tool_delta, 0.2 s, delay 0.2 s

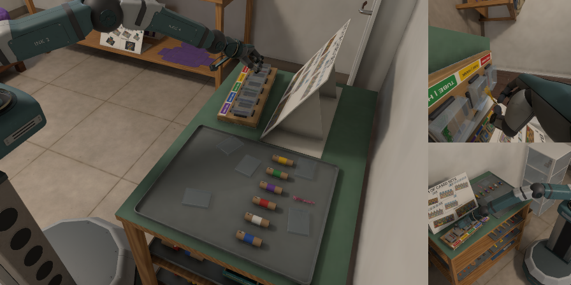R 179 609 1058, 73 65 -19, 30 -6 95, 2, tips 18 34 107, 19 57 108, 7 44 64. Base. Camera 694, 0 68 73, 100 0 0

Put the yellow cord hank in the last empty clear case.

R504500505499500502498t501507497i501495497m500500500 B500500500
